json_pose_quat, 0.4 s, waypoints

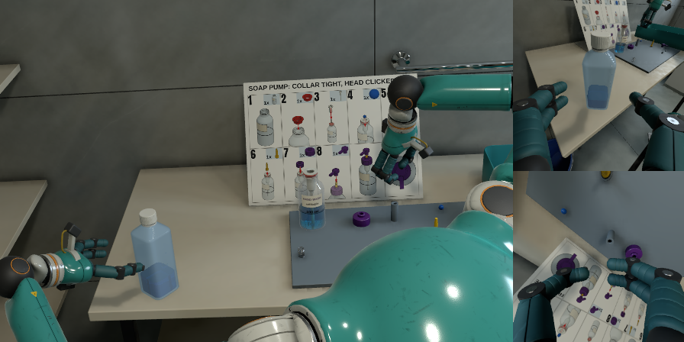R 489 -401 928, 27 -17 -95, -9 98 -20, 22, tips 0 -21 129, 12 19 131, -12 19 130. L 608 229 931, 22 -90 -37, -97 -23 -1, 90, tips 0 54 145, 12 -53 147, -12 -53 146. Base. Camera -578 674 1768, 73 -48 -48, -58 -81 -7
{"right": {"position": [0.489, -0.401, 0.928], "rotation": [0.129, -0.058, 0.986, -0.092], "gripper": 0.022, "thumb": [0.000, -0.021, 0.129], "index": [0.012, 0.019, 0.131], "middle": [-0.012, 0.019, 0.130]}, "left": {"position": [0.608, 0.229, 0.931], "rotation": [0.343, 0.648, -0.515, 0.443], "gripper": 0.090, "thumb": [0.000, 0.054, 0.145], "index": [0.012, -0.053, 0.147], "middle": [-0.012, -0.053, 0.146]}, "base": [0.000, 0.000, 0.000]}

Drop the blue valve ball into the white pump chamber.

{"right": {"position": [0.431, -0.490, 0.876], "rotation": [0.171, -0.057, 0.974, -0.138], "index": [0.012, 0.019, 0.130], "middle": [-0.012, 0.019, 0.131]}, "left": {"gripper": 0.091, "thumb": [0.000, 0.055, 0.146]}}
